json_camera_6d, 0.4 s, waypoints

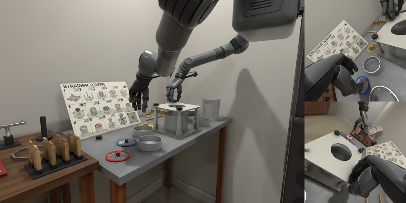R 139 -11 1084, 1 98 18, -78 12 -61, 36, tips 17 20 123, 26 73 125, 6 73 125, -13 40 66. L -51 28 780, 0 99 13, 53 11 -84, 38, tips 17 -19 124, 26 -74 124, 6 -74 124, -13 -40 66. Base. Camera 312, 0 -99 -15
{"right": {"position": [0.139, -0.011, 1.084], "rotation": [0.623, 0.136, -0.770, -0.782, 0.123, -0.611], "gripper": 0.036, "thumb": [0.017, 0.020, 0.123], "index": [0.026, 0.073, 0.125], "middle": [0.006, 0.073, 0.125], "ring": [-0.013, 0.040, 0.066]}, "left": {"position": [-0.051, 0.028, 0.780], "rotation": [0.846, -0.067, 0.529, 0.533, 0.106, -0.840], "gripper": 0.038, "thumb": [0.017, -0.019, 0.124], "index": [0.026, -0.074, 0.124], "middle": [0.006, -0.074, 0.124], "ring": [-0.013, -0.040, 0.066]}, "base": [0.000, 0.000, 0.000]}

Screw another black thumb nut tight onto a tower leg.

{"right": {"position": [0.138, -0.013, 1.081], "rotation": [0.998, 0.012, -0.067, -0.068, 0.160, -0.985], "gripper": 0.036, "thumb": [0.017, 0.020, 0.123], "index": [0.025, 0.073, 0.124], "middle": [0.006, 0.073, 0.125], "ring": [-0.013, 0.040, 0.066]}, "left": {"position": [-0.051, 0.028, 0.780], "rotation": [0.846, -0.068, 0.528, 0.533, 0.106, -0.840], "gripper": 0.038, "thumb": [0.017, -0.019, 0.124], "index": [0.026, -0.074, 0.125], "middle": [0.006, -0.073, 0.124], "ring": [-0.013, -0.041, 0.066]}, "base": [0.000, 0.000, 0.000]}
